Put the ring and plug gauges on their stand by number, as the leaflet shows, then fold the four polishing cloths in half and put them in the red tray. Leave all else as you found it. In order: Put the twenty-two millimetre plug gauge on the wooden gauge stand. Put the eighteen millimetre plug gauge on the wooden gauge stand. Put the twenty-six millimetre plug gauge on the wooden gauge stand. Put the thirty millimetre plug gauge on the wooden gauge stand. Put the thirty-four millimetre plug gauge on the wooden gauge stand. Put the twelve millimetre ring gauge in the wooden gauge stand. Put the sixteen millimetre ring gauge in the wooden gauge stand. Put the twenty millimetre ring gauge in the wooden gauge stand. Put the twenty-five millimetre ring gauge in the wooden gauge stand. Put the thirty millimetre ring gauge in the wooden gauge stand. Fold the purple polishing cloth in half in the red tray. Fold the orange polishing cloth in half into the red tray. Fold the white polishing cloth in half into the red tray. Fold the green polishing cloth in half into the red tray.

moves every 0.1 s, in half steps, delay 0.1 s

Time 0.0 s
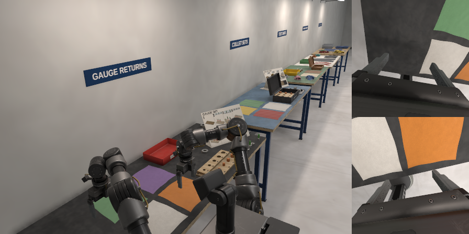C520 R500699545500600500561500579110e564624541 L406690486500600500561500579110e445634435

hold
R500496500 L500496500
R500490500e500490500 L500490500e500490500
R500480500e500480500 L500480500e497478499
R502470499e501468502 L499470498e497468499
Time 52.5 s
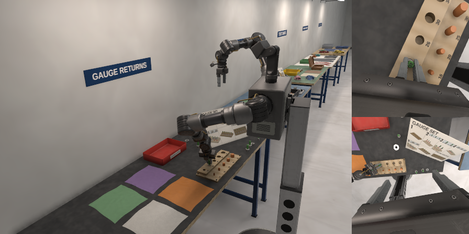C520 R577610722500600500548500588110e640536728 L544730645517590539592500461015e504629577

L500514500
L500518500498500501500
L500520500
hold
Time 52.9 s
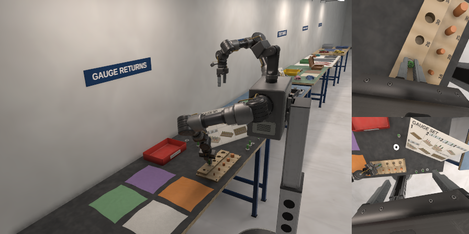C520 R578610722500600500548500588110e640535728 L544731645517590539592500460015e504630577

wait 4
L499516498
L499512498
L499508498
L499504498
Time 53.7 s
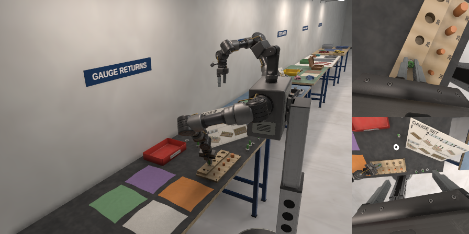C520 R578610722500600500548500588110e640536728 L544731646517590539592500461015e504630577

L499500498
L499496498
hold
hold
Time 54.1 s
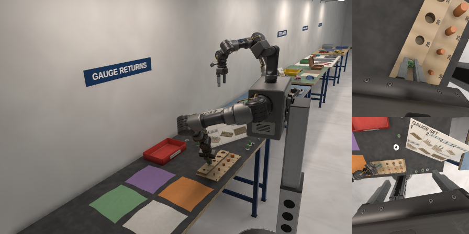C520 R577610722500600500548500588110e640536728 L544730646517591539592500461015e504630577

hold
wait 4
L502502499
L502504499
hold
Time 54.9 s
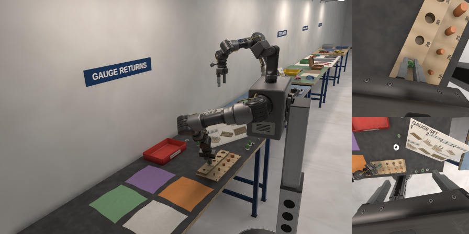C520 R577610722500600500548500588110e640536728 L544730646517591539592500461015e504629577

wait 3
L499502498500500500528
hold
hold
L500500500
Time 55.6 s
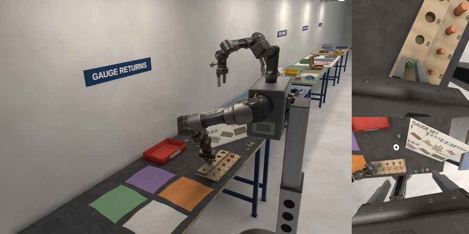C520 R577610722500600500548500588110e640536728 L544731645516591539592500461032e504630577

hold
hold
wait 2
L498490496
L496478493
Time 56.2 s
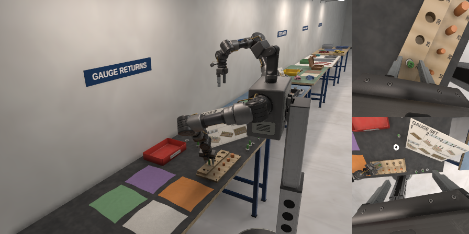C520 R577610722500600500548500588110e640536728 L544731645516591539592500461043e504630577

L494460487
L490448480500498500500e483458479
L480440470500496500500e480448468
L468438462500496500500e478444455
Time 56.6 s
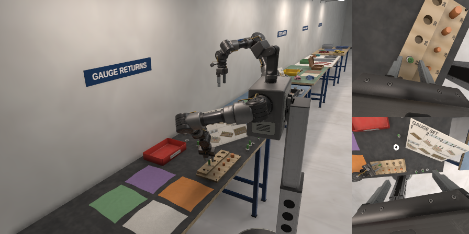C520 R577610722500600500548500588110e640535728 L543723643516591539592500461043e501624574

L451446455497494499500e477442444
L439456450496490500500e481450440
L431462447496488500500e486456436
L431462447496488500500e490458434
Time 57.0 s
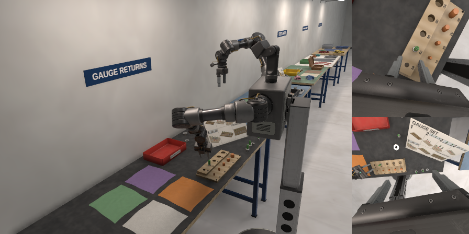C520 R577610722500600500548500588110e640535728 L532711632513591538594500467043e496610559

L430462445496488502500e493458432
L433462446496488502500
L436462447496490500500e497476426
L434462448496490500500e503482425
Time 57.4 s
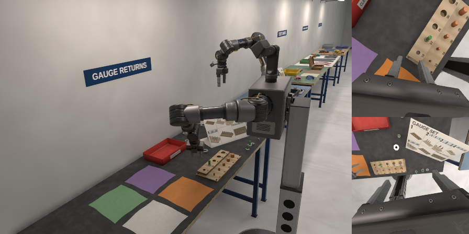C520 R577610722500600500548500588110e640535728 L519704622510592537597500474043e495604548

L435464450496488502500e506476439
L436466451496488502500e506466445
L448472459496490502500
L460478469496494502500
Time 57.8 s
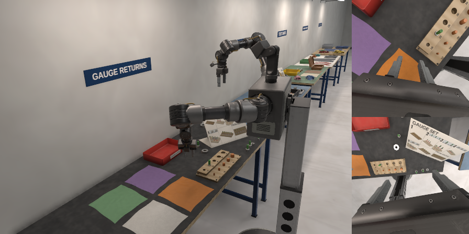C520 R577610722500600500548500588110e640535728 L505696612507593536598500482043e496599534

L471482478498496501500
L481488485
L489494492500498500500
hold
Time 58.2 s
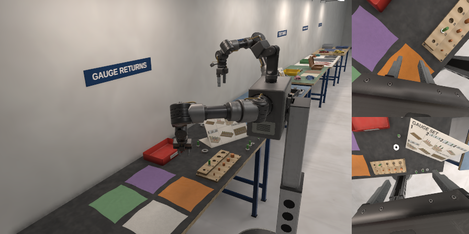C520 R577610722500600500548500588110e640535728 L499692606505594534599500486043e497596529

hold
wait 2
R498506501498498501500
R496516502496492502500
R494530505494486501500
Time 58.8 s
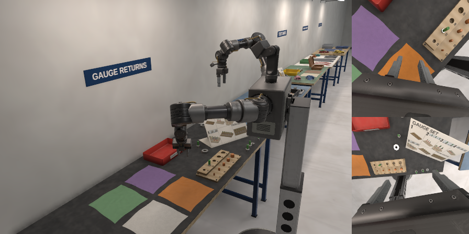C520 R577611722500600499547501588110e640537729 L498692606505594535599500486043e497596528

R492542506492482502500e490534529
R488554508490478503500e490546538
R489564510488474504500e492554542
R489574510486470507500e494564547
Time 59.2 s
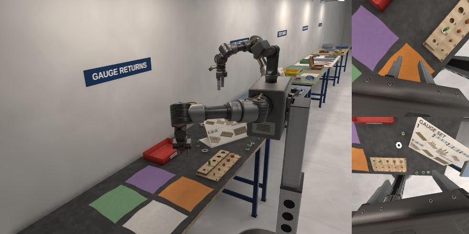C520 R575619723499600494536506593110e638542734 L498692606505594535599500486043e497596528

R493584508485468510500e501574551
R497594508485468510500e505582551
R502604508484466512500e511592550
R506608508485466514500e520598548
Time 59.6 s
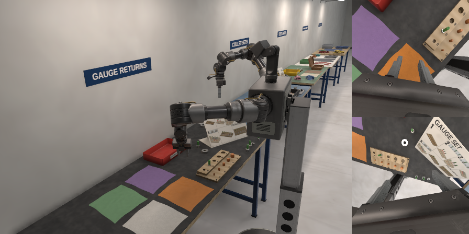C520 R574636725496598483513517598110e638557744 L498692606505594535599500486043e497596528

R515614508487468518500e531602545
R525616510487470520500e544604539
R535618512490472521500e554604531
R547618514494474519500e563600524
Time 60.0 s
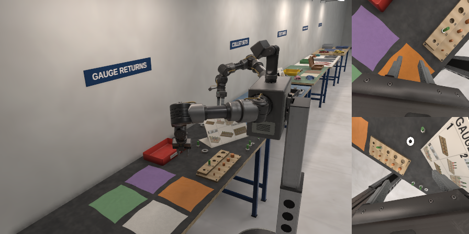C520 R576660727491595471488527595110e643578754 L498692606505594535599500486043e497596528

R559616515498478519500e572594514
R570614519502480517500e580584507
R581606520505482515500e585570500
R595600524511482513500e589556490
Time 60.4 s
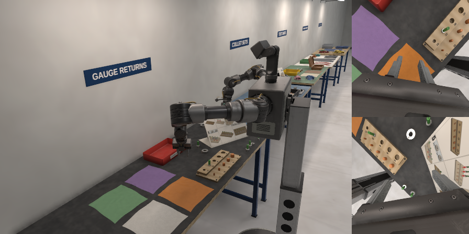C520 R588685730484593467468527591110e657598757 L498692606505594534599500486043e497596528

R605592526514482511500e594546482
R613582529516484505500e590530480
R618570531519484502500e583520474
R620558530521484498500e581508473
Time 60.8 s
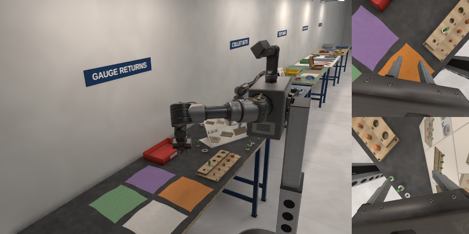C520 R609705736481594473455516588110e675608754 L498692606505594534599500486043e497596528

R622546531521484494500
R616534527519484493500
R612524527518484491500
R606516525517486489500e547480479
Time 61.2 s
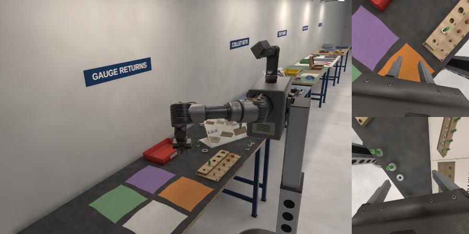C520 R634715743487598485445505583110e691608749 L498692606505594534599500486043e497596528

R594508523516486488500e536474482 Le501498502
R581504520514488488500e529478486
R566502516511490490500e524482486 L500502500
R549498514510492493500e517484489 Le501500502
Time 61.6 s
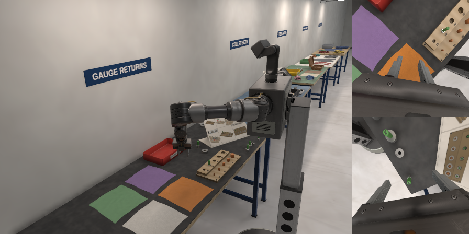C520 R655717748496600495436501577110e700603744 L498692606505594534599500486043e497596529

R536498509506494495500
R520498504
hold
hold
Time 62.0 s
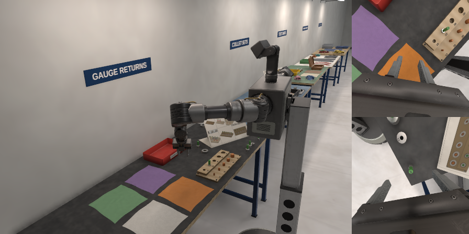C520 R663717750500600500433500574110e703600742 L498692606505594534599500486043e497595529

hold
R500500500
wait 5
R500508500502500499493
R500516500502500499475
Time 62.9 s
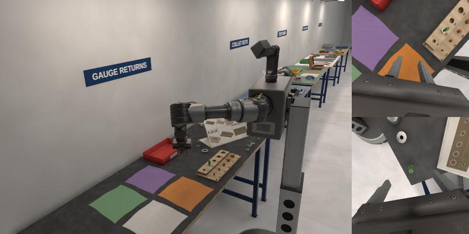C520 R663717750500600500433500574110e703600742 L498692606505594534599500486043e497595529

R499528498
R497540499500500500470
R498550501
R498554501500500500477
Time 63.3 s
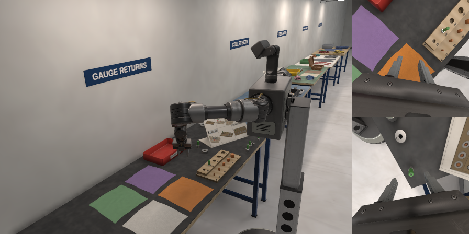C520 R662724750500600500433500574064e699603744 L498692606505594535599500486043e497595529

R498548501
R497538499500500500493
R499528498
R499518498
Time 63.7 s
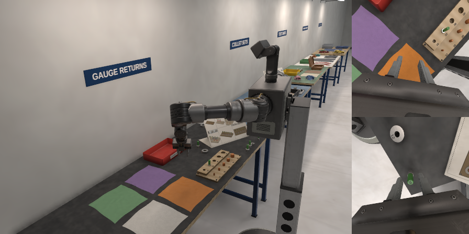C520 R662733750500600500433500574041e693609747 L498692606505594534599500486043e497595529

R500508500
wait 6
R500500500500500500492
hold
hold
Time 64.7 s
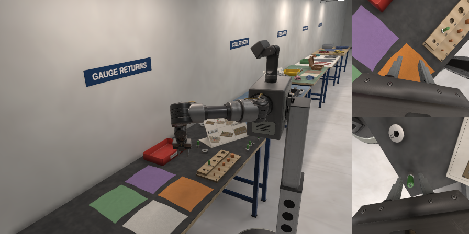C520 R662735750500600500433500574041e692611748 L498692606505594534599500486043e497595529

R500500500500500500492
R500500500500500500492
R500500500500500500492
R500500500500500500492
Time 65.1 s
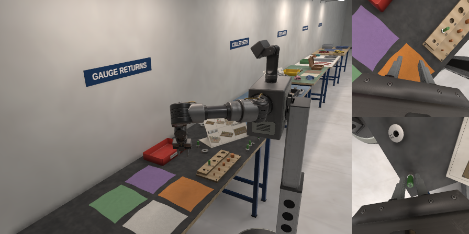C520 R662735750500600500433500574025e692611748 L498692606505594534599500486043e497595529

R500500500500500500492
R502500499500500500492
hold
hold
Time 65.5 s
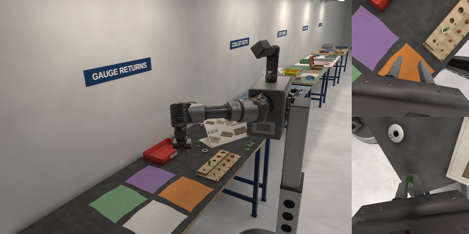C520 R662735750500600500433500574014e692611748 L498692606505594534599500486043e497595529

R500500500500500500494
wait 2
R500488500
R500474500
R500454500
R499438498
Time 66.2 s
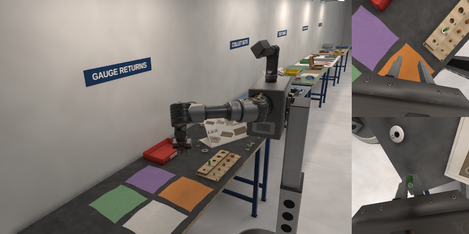C520 R662732750500600500433500574014e693609747 L498692606505594534599500486043e497595529

R490430494
R478432487
R454450474
R433470464
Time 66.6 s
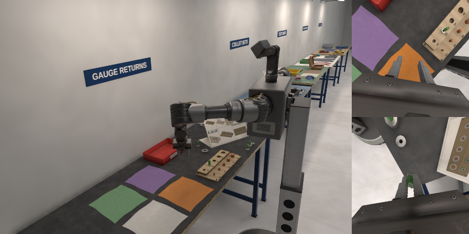C520 R657717747500600500433500575014e699602744 L499692606505594535599500486043e497595529

R418484456
R413490454
R412492452
R413492451
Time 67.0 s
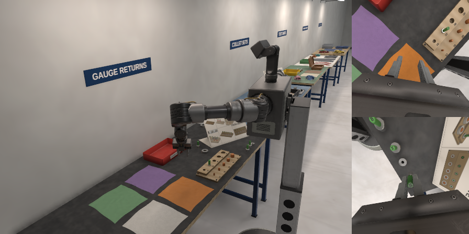C520 R642714739500600500433500575014e692607748 L498692606505594534599500486043e497595529

R413492451
R413492451
R415492451e393534518
R416492448502498499500
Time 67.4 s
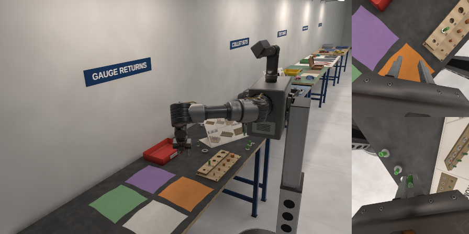C520 R621713727500600500433500575014e669618754 L498692606505594534599500486043e497596529

R419494444
R424496437e380518501
R428498431499498498500e367498497
R431498429e361482491
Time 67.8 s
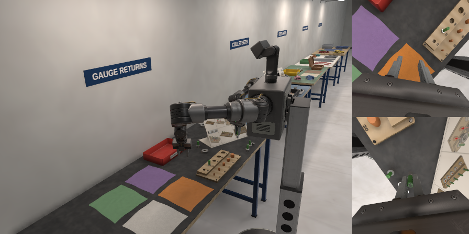C520 R607712716500600501433500574014e650622755 L498692606505594534599500486043e497596529

R435498427500498500500e359476476
R438498424500496500500e370488468
R438498424e380500457
R438500424e381492449
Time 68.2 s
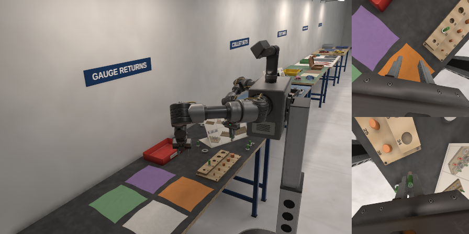C520 R593712701501600501431500572014e621618751 L498692606505594534599500486043e497596529

R437500422498498501500e386488441
R435500423498496501500e399496436
R435498423e411504433
R435498423500498500500e416506430
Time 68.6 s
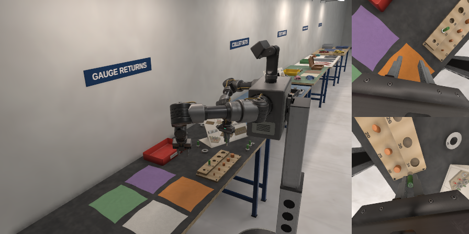C520 R578712683501600500430500571014e593618735 L498692606505594534599500486043e497596529

R438500424500496500500e418494425
R438500424e420480419
R438498424501498502500e431482423
R436498425501498502500e441496422
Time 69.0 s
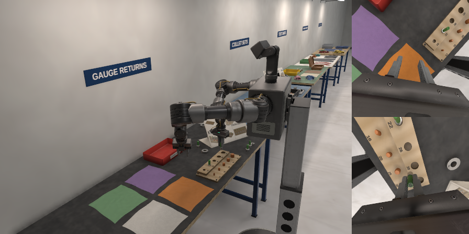C520 R566712669501600500428500570014e580616723 L498692606505594534599500486043e497596529

R436500425498498501500e450504422
R438500424498496501500e456502424
R438502424
R436502425
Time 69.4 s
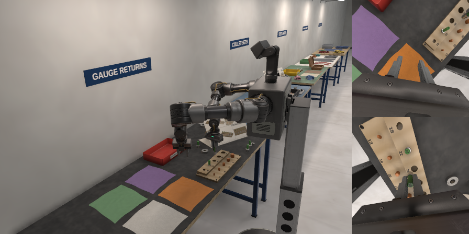C520 R553712652501600500427500568014e569616706 L498692606505594534599500486043e497596529

R436504425
R436508425
R441514431
R451518442
